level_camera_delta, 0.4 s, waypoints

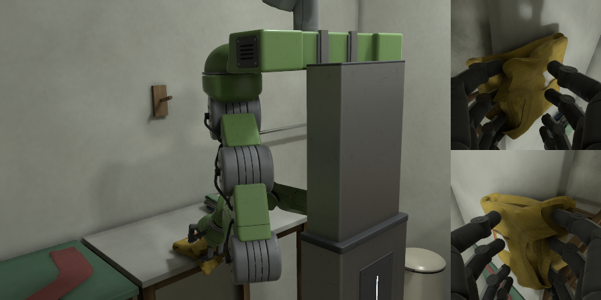R -33 541 1270, -55 70 45, 48 71 -51, 54, tips 18 -34 147, 18 35 147, -18 34 147, -18 -34 147. L -99 541 1210, -40 70 59, -48 -71 51, 45, tips 18 31 147, 18 -31 147, -18 -31 147, -18 31 147. Base. Camera 579, -1 20 98, 100 4 0

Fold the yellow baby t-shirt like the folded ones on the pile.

R499500501500500500485t500500500i500496500m500500500r500500500 L502504499500500500484t500491500i500508500m500508500r500492500 B500500500
